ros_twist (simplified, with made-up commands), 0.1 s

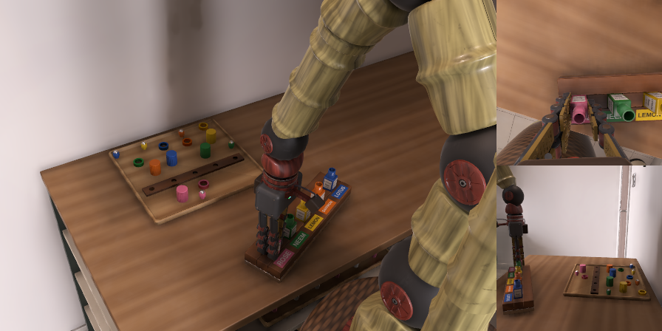R 352 -100 66, 0 0 -100, 7 -100 0, 25. Base. Camera -36 504 878, 47 -61 -65, -77 -63 4

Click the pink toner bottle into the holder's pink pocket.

twist: {linear: {x: -0.003, y: 0.010, z: -0.024}, angular: {x: 0.00, y: 0.00, z: 0.00}}
gripper: {position: 0.017}
cmd_vel: {linear: {x: 0.000, y: 0.000}, angular: {z: 0.00}}
